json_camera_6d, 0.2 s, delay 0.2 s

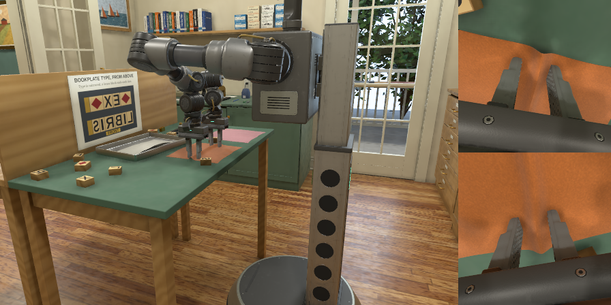R -61 -39 1458, 1 96 28, -91 -10 40, 30. L -138 11 1292, 1 96 28, -91 -10 40, 30. Base. Camera 384, -1 -96 -28
{"right": {"position": [-0.061, -0.039, 1.458], "rotation": [-0.415, 0.262, -0.872, -0.910, -0.104, 0.401], "gripper": 0.030}, "left": {"position": [-0.138, 0.011, 1.292], "rotation": [-0.410, 0.257, -0.875, -0.912, -0.103, 0.397], "gripper": 0.030}, "base": [0.000, 0.000, 0.000]}

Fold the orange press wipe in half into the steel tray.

{"right": {"position": [-0.062, -0.037, 1.459], "rotation": [-0.415, 0.261, -0.872, -0.910, -0.104, 0.402], "gripper": 0.023}, "left": {"position": [-0.139, 0.012, 1.293], "rotation": [-0.410, 0.258, -0.875, -0.912, -0.103, 0.397], "gripper": 0.021}, "base": [0.000, 0.000, 0.000]}
